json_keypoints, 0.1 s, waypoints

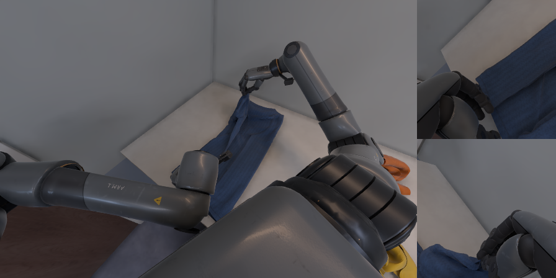R 514 -486 970, 22 9 -97, 70 68 22, 0, tips 15 48 120, 24 54 124, 6 57 125, -13 50 121. L 282 -87 883, -24 -7 -97, -93 -28 25, 26, tips 17 -25 124, 25 -68 125, 6 -68 124, -15 -69 121. Base. Head -31 52. Camera 114 -40 1350, 53 -32 -78, -52 -85 0
{"right": {"points": [487.0, -496.6, 1086.0, 506.7, -493.0, 967.3, 520.8, -479.5, 971.7], "thumb": [14.8, 47.8, 119.6], "index": [24.1, 54.0, 124.1], "middle": [5.6, 57.2, 124.8], "ring": [-12.8, 50.0, 121.4]}, "left": {"points": [311.1, -78.0, 999.0, 260.5, -93.2, 888.8, 303.4, -80.1, 877.0], "thumb": [16.8, -25.3, 123.5], "index": [25.4, -68.1, 124.7], "middle": [5.6, -68.3, 124.2], "ring": [-14.5, -68.7, 121.2]}, "base": [0.0, 0.0, 0.000], "head": [-0.548, 0.901]}

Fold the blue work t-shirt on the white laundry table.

{"right": {"points": [500.7, -487.8, 1097.6, 523.0, -484.6, 979.3, 536.9, -470.7, 984.0], "thumb": [21.4, 72.9, 104.9], "index": [22.2, 34.3, 114.2], "middle": [5.6, 45.4, 119.0], "ring": [-13.1, 50.9, 121.4]}, "left": {"points": [311.4, -77.9, 998.9, 260.5, -93.1, 888.8, 303.7, -79.9, 876.9], "thumb": [16.6, -24.5, 123.6], "index": [25.3, -68.1, 124.7], "middle": [5.6, -68.2, 124.1], "ring": [-14.7, -68.7, 121.2]}, "base": [-0.1, 0.0, 0.000], "head": [-0.542, 0.900]}
